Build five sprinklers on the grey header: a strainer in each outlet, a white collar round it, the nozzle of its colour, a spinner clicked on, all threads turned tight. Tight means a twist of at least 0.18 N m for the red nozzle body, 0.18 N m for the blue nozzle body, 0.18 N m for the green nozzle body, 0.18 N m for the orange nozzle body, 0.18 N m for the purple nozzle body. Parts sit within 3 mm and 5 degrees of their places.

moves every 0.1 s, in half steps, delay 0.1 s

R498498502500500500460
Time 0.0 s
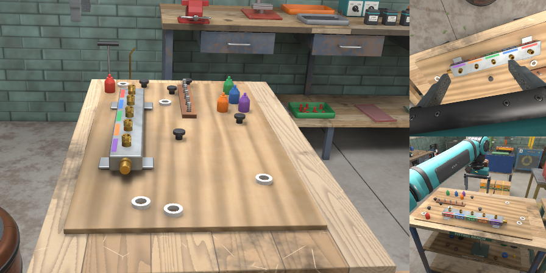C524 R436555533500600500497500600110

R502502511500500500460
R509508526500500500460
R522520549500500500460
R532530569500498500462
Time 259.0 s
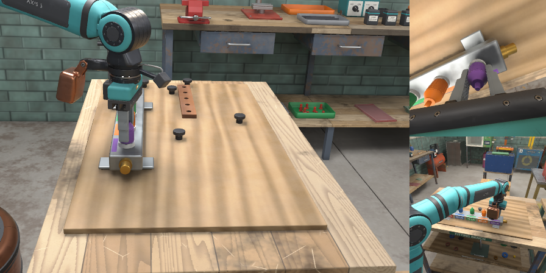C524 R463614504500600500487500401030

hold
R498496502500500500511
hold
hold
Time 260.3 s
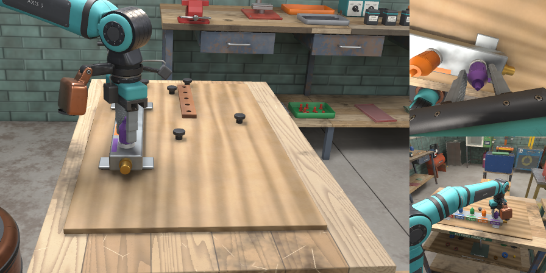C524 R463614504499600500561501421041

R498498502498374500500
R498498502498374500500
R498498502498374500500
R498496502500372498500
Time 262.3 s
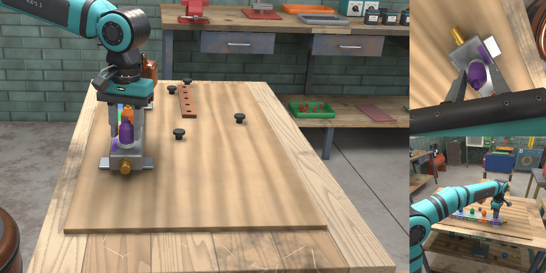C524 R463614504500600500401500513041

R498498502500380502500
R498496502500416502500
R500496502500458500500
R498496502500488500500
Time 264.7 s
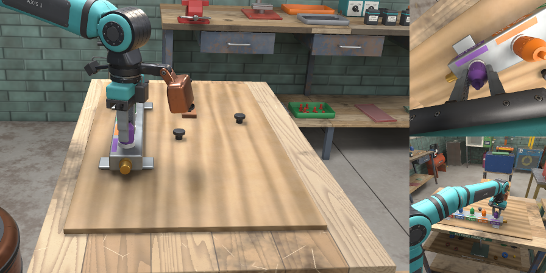C524 R464614504500600500530500595031

R495498503500628500500
R495498503500630500500
R495498503500630500500
R495498503500630500500
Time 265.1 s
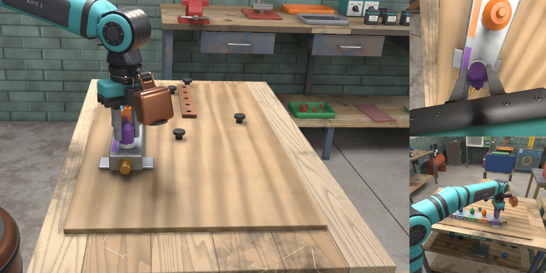C524 R463614504500600500593500536031

R495498503500628500500
R495498503500628500500
R497498504500630500500
R497498504500630500500
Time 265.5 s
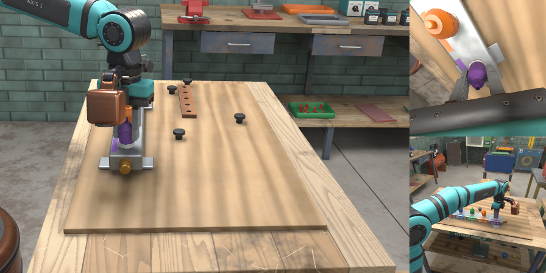C524 R463614504500600500595500469031

R497498504500628500500
R497498504500614500500
R497498504500598500500
R497498504500576500500
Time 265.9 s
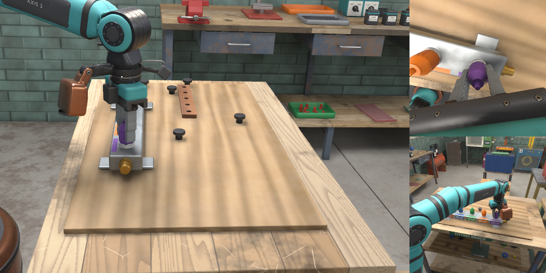C524 R463614504500600500549500413031

R497498504500558500500
R496498501500544500500
R496498501500532500500
hold
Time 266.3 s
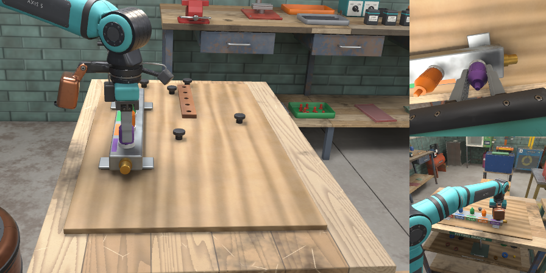C524 R463614504500600500516500401031

hold
hold
R498498502500504500500
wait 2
R498498502500504500514
hold
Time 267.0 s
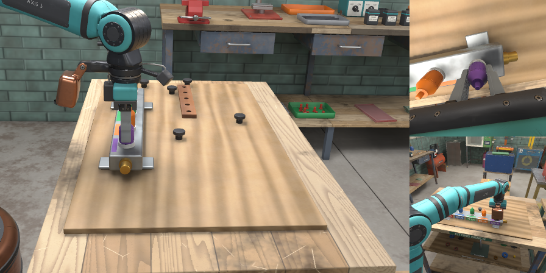C524 R463614504500600500512500401030

hold
hold
R499494504500498498500
R499482504500486498500
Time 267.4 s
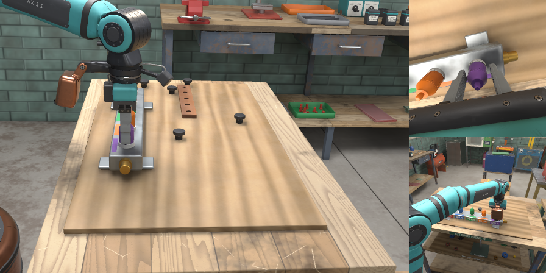C524 R463615504499600500510500401045

R497468504500470500500
R499448504500450500500
R501432504500432500500
R506418511500416500500
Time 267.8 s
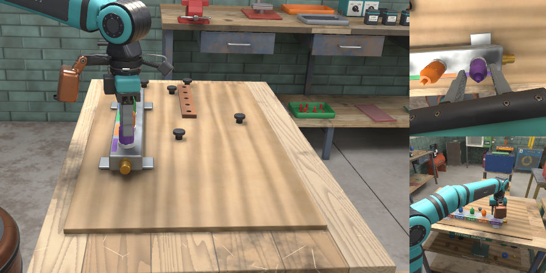C524 R463609505500600500531500405045

R511412520500406500500
R520418534500400500500
R528428546500398498500
R540454560500398498500
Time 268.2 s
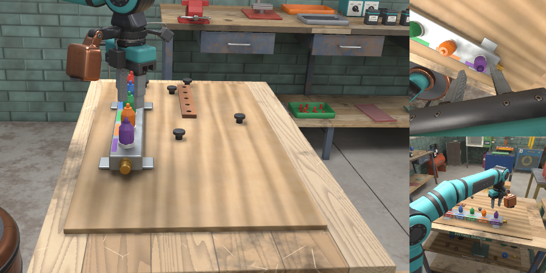C524 R466594508499600500578501437045

R546478569500398498500
R550506574500400500500
R548524574500400500500
R546540571500400500500
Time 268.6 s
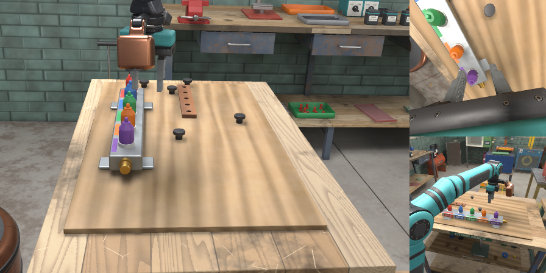C524 R474591520499600500600501494045

R545548567500398498500
R542554562500398498500
R538560560500398498500
R535566555500400498500
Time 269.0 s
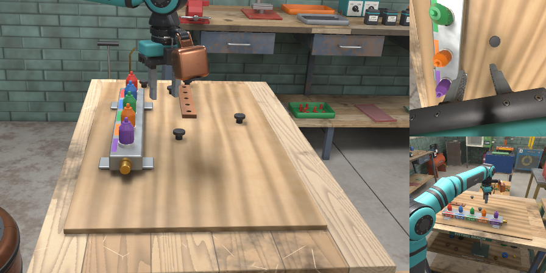C524 R483600531500600500584501554045

R531570550502400498500
R527568543502400500500
R520564534500400500500
R512554523500412500500
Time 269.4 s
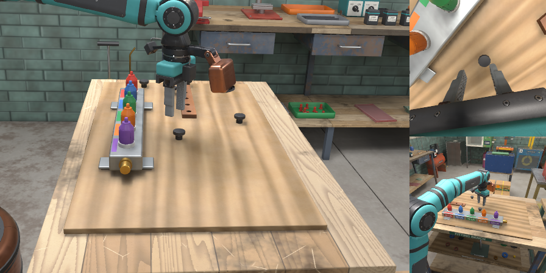C524 R489613540499600500537500593045

R506542513500428498500
R503526507502450498500
R500516502502468498500
R498506500500484500500
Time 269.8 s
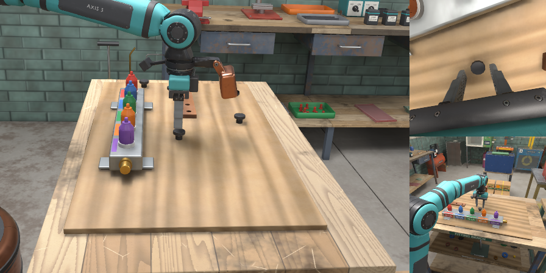C524 R490621542500600500493500600045

hold
hold
hold
R500516502
R502534502
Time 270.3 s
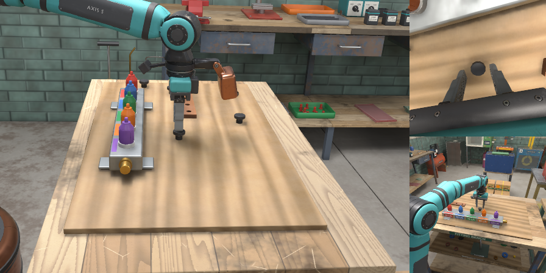C524 R490621542500600500491500600045

R502536502
R502524500
R500510500
hold
